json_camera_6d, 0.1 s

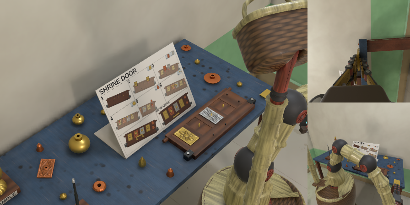R 553 -2 2072, -72 -48 50, -2 73 68, 8. Base. Camera 1422, 1 -73 -69
{"arm": {"position": [0.553, -0.002, 2.072], "rotation": [0.695, -0.476, 0.539, -0.023, 0.734, 0.678], "gripper": 0.008}, "base": [0.000, 0.000, 0.000]}

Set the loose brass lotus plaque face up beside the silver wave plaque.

{"arm": {"position": [0.553, -0.010, 2.066], "rotation": [0.694, -0.466, 0.548, -0.033, 0.741, 0.671], "gripper": 0.000}, "base": [0.000, 0.000, 0.000]}
